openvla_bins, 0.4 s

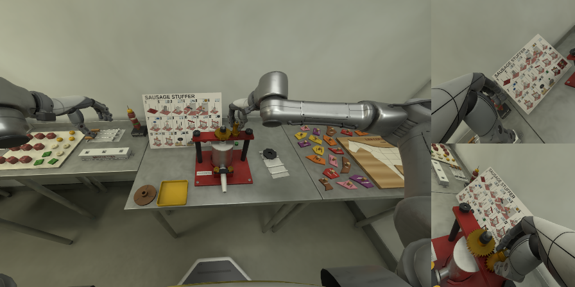R 87 -75 617, 0 67 74, -55 -62 56, 19, tips 15 32 134, 25 66 135, 7 68 136, -11 47 60. L -405 -63 514, 4 56 83, -21 82 -54, 60, tips 12 -13 134, 25 -89 135, 7 -89 136, -11 -90 132. Base. Head -3 46. Camera 643, 0 -69 -72

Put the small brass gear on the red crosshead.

129 128 128 128 128 128 48 129 112 133 129 136 130 128 138 132 128 128 128 128 128 128 128 128 128 148 128 128 128 128 128 128 128 128 128 128 128 128 128 128 128 128 128
